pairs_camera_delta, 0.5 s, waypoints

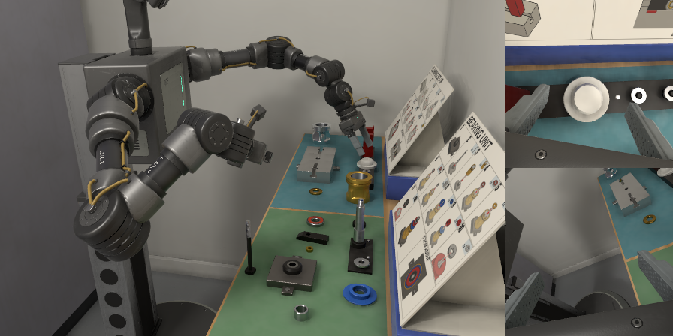R -17 -42 1077, 10 4 99, 94 31 -11, 110. L 391 -71 1530, 47 88 9, -50 35 -80, 90. Base. Camera 608, -4 -93 -37

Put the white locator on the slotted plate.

R: position x=+0 y=+0 z=+0 | L: position x=+10 y=+47 z=+12 rotation rx=-0.2 ry=-0.1 rz=+0.3 grip=-10
